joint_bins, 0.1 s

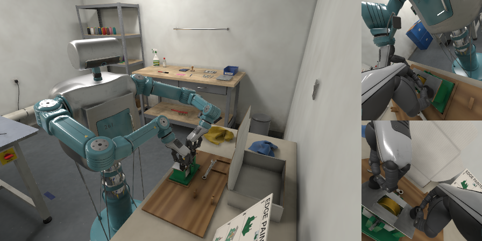R joints 79 4 -88 93 37 -88 86, 483 69 117, 1 1 -100, 100 6 1, 2, tips 17 34 106, 19 57 109, 6 43 66. L joints 70 45 -67 85 107 -81 -72, 467 192 117, 0 0 -100, 29 96 0, 2, tips 18 -34 106, 18 -58 107, 6 -44 64. Torso joints 344. Base. Camera 907 -539 721, -52 73 -45, 82 57 -2

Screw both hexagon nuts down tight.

128 130 128 130 128 130 126 0 127 126 129 128 131 130 128 128 129 128 130 128 130 128 130 130 1 127 130 129 128 126 129 128 129 129 128 128 128 128
